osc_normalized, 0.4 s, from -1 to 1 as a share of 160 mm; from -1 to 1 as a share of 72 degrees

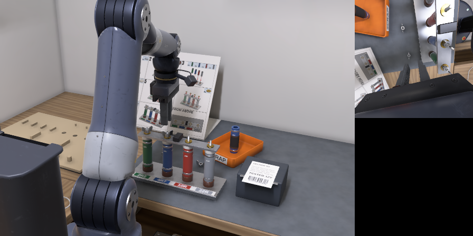R 506 73 153, 0 0 -100, -99 -12 0, 24. Camera -504 -400 652, 84 36 -41, 40 -92 1

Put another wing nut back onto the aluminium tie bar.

[0.138, 0.067, -0.521, -0.002, 0.004, -0.076, 0.56]
